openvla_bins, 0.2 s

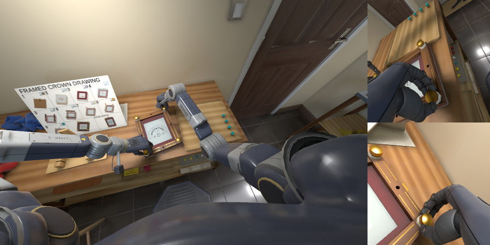R -126 -94 789, -1 53 85, -73 -58 36, 15, tips 12 31 124, 25 59 125, 6 62 125, -10 43 56, -22 41 51. L -196 154 631, 0 53 85, -85 44 -27, 15, tips 12 -32 124, 25 -62 125, 5 -61 125, -10 -43 56, -21 -42 51. Base. Head -13 57. Camera 1467, 0 -54 -84

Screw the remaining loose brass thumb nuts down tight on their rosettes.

129 126 126 128 128 128 1 126 116 134 129 134 131 128 133 131 128 128 128 128 128 128 128 127 126 128 128 128 0 127 139 133 130 123 130 128 124 130 128 128 128 128 128 128 128 128 128 128 128
